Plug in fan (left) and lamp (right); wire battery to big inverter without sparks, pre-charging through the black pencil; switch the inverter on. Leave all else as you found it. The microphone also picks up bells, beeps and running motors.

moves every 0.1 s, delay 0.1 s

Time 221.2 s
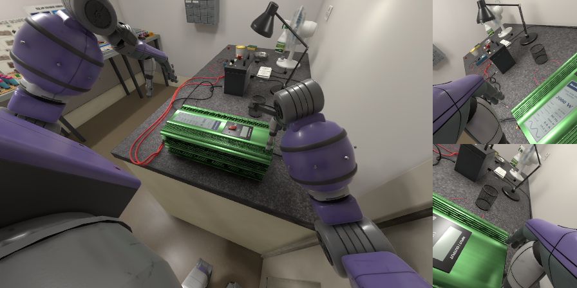C549 R550585340500600500547500588096t515488623i521606624m504606625r487607622e566580263 L457555367500600500453500412096t515512623i521394624m504394625r487393622e403550303 E529549

hold
R500493500e504495504
R500481500e509486509
R500466500e516474516
R500455500e521462520
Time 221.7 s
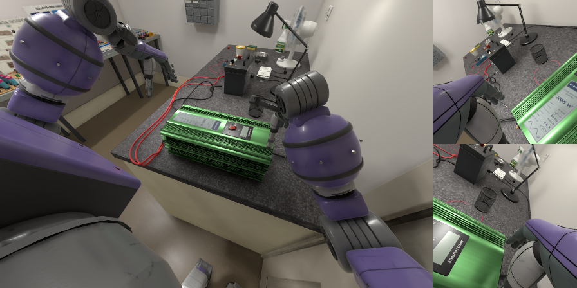C549 R550577340500600500547500588096t515488623i521606624m504606625r487607622e570574267 L457555367500600500453500412096t515512623i521394624m504394625r487393622e403550303 E529549

R500457500e522460518
R500466500e521463512
R501501501
R500500501
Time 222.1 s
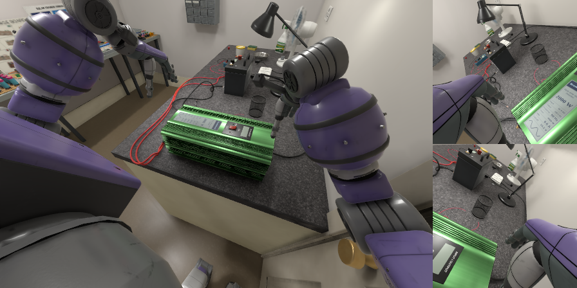C549 R550570340500600500547500588096t515488623i521606624m504606625r487607622e574568271 L457555367500600500453500412096t515512623i521394624m504394625r487393622e403550303 E529549

hold
hold
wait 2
B499501499
B498502498
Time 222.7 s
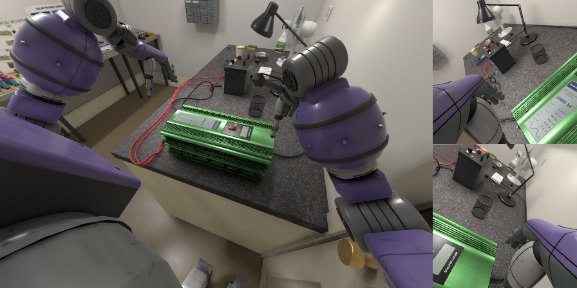C549 R549569340500600500547500588096t515488623i521606624m504606625r487607622e573568271 L457555367500600500453500412096t515512623i521394624m504394625r487393622e403550303 E529549

B496504496
B495506494
B493507492
B492509490
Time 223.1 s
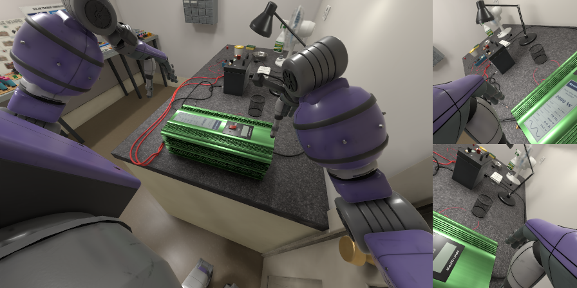C549 R549570340500600500547500588096t515488623i521606624m504606625r487607622e573568271 L457555367500600500453500412096t515512623i521394624m504394625r487393622e403550303 E529549

B490510489
B489512487
B487514486
B486515484
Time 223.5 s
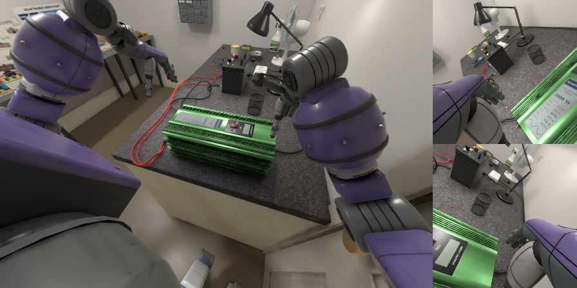C549 R549570340500600500547500588096t515488623i521606624m504606625r487607622e574568271 L457555367500600500453500412096t515512623i521394624m504394625r487393622e403550303 E529549

L499500500 B485516482
B483518480
B482520479
R500500500 B480522477
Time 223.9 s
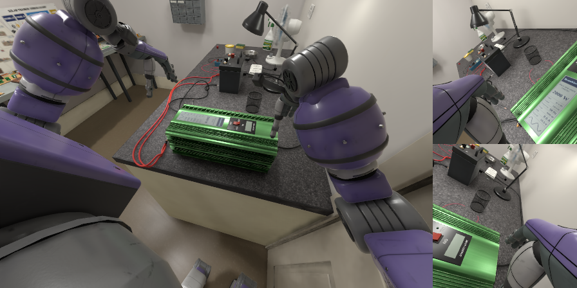C549 R549570340500600500547500588096t515488623i521606624m504606625r487607622e574568272 L457555367500600500453500412096t515512623i521394624m504394625r487393622e403550302 E529549

B480523476
B478524475
B477526473
B475527471
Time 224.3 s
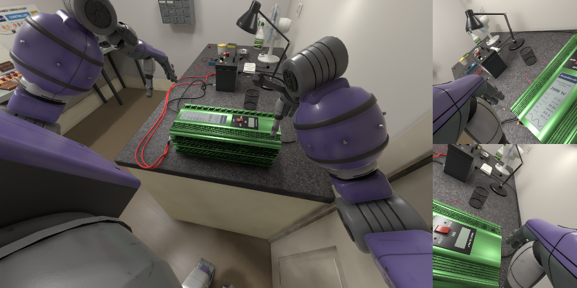C549 R549570340500600500547500588096t515488623i521606624m504606625r487607622e574568272 L457555367500600500453500412096t515512623i521394624m504394625r487393622e403550302 E529549

B474529470
B474529470
B472531467
B471532466
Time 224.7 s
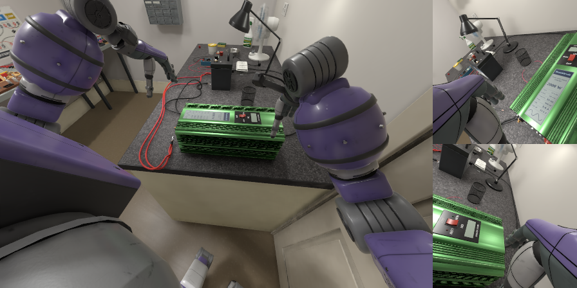C549 R549570340500600500547500588096t515488623i521606624m504606625r487607622e575568272 L457555367500600500453500412096t515512623i521394624m504394625r487393622e404550302 E529549

B471533466
B470534465
B469535463
B468536462
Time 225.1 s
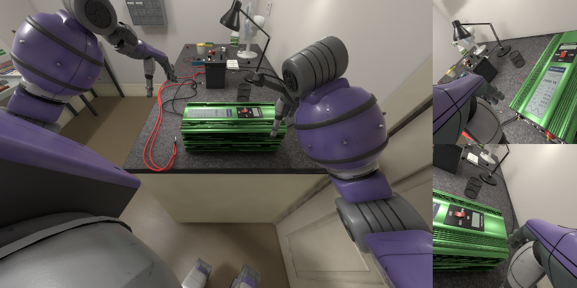C549 R549570340500600500547500588096t515488623i521606624m504606625r487607622e575568272 L457555367500600500453500412096t515512623i521394624m504394625r487393622e404550302 E529549

B467537461
B467537461
B466539460
B466539459
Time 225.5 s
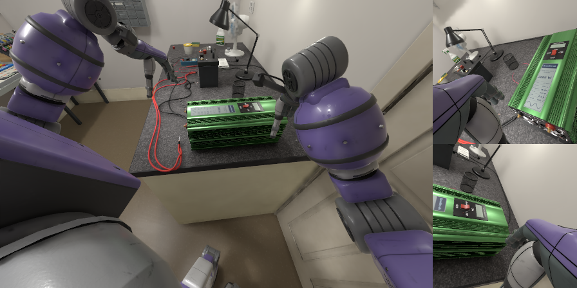C549 R549569340500600500547500588096t515488623i521606624m504606625r487607622e575568273 L457555367500600500453500412096t515512623i521394624m504394625r487393622e404550302 E529549

B465540458
B464541457
B464541458
B463542457
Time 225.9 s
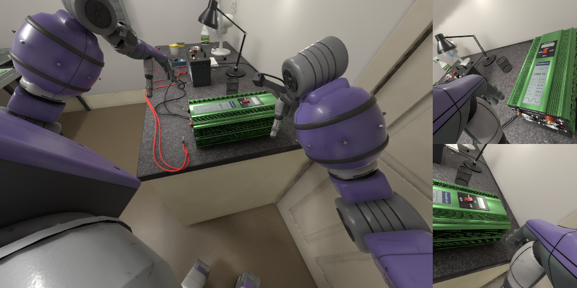C549 R549569340500600500547500588096t515488623i521606624m504606625r487607622e576568273 L457555367500600500453500412096t515512623i521394624m504394625r487393622e404550302 E529549

B463542456
B463542456
B462543455
B462543455
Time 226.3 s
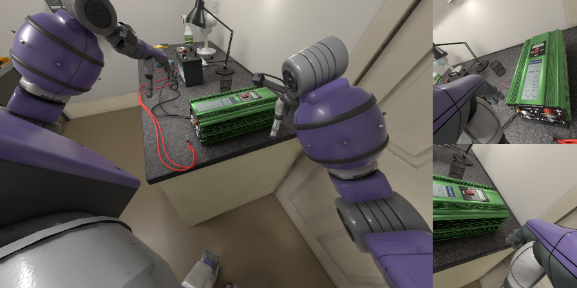C549 R549570340500600500547500588096t515488623i521606624m504606625r487607622e575568273 L457555367500600500453500412096t515512623i521394624m504394625r487393622e404550302 E529549

B462543455
B462544454
B462544454
B462544455
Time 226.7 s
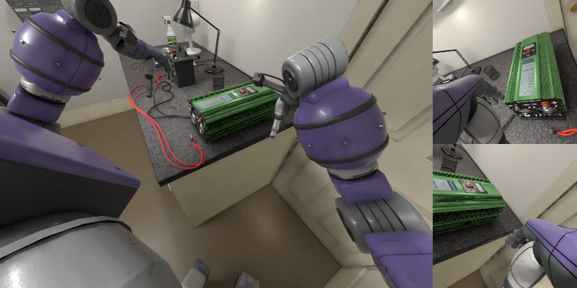C549 R549569340500600500547500588096t515488623i521606624m504606625r487607622e576568273 L457555367500600500453500412096t515512623i521394624m504394625r487393622e404550302 E529549

B461544454
B461544454
B462544454
B462543455
